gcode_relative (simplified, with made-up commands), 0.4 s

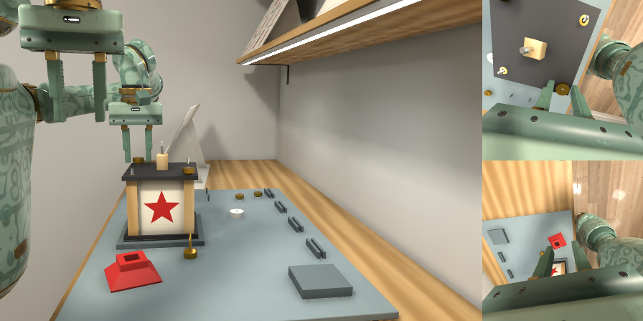R 363 -301 291, 0 0 -100, -99 -11 0, 35. L 392 56 171, 1 0 -100, -100 -5 -1, 33. Base. Camera 487 -805 322, 16 97 -18, 99 -16 2

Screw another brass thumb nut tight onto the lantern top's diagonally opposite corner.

T2 G91 G1 X-0.3 Y0.0 Z-0.3 A0.0 B0.1 C-10.2 S0.1
